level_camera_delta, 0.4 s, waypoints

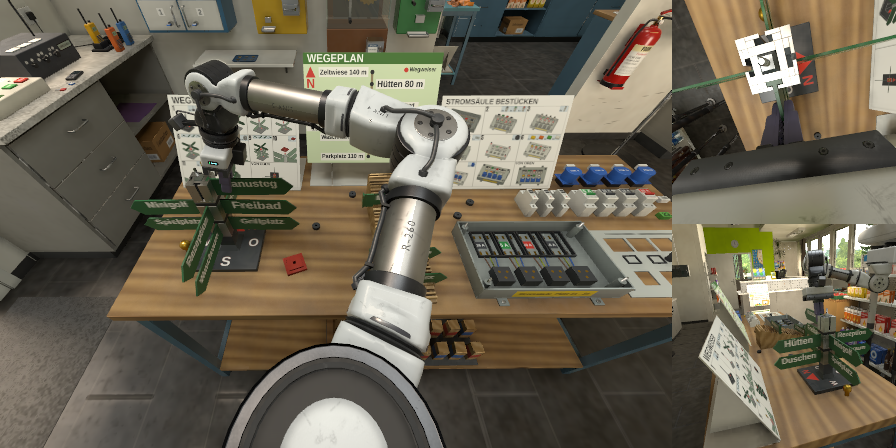R -250 407 462, -20 98 0, 0 0 100, 3. Base. Camera 1462, 0 76 65, 100 0 0

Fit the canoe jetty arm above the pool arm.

R500501500500500500512 B500500500
